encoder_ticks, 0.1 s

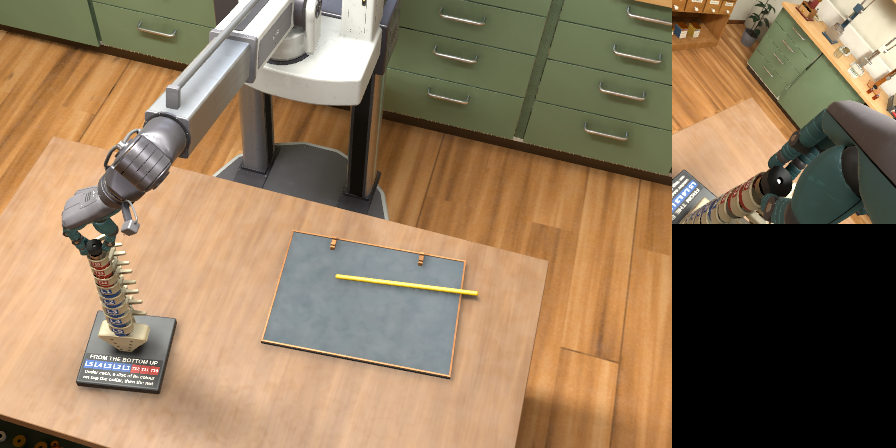R joints -3 109 321 -36 -97 67, 853 -61 375, 0 -1 -100, 30 -95 1, 20, tips 14 28 123, 24 63 123, 6 63 123, -8 28 65, -17 31 57. Torso joints 629. Base. Camera 1570 564 1615, -58 -15 -80, -29 96 3
2013,3292,321,1635,945,2812,20,14,28,123,24,63,123,6,63,123,-8,28,65,-17,31,57,629,0,0,2048

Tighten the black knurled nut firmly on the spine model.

2015,3294,317,1642,961,2788,6,14,27,123,24,64,123,6,64,123,-8,28,67,-17,32,57,630,0,0,2048
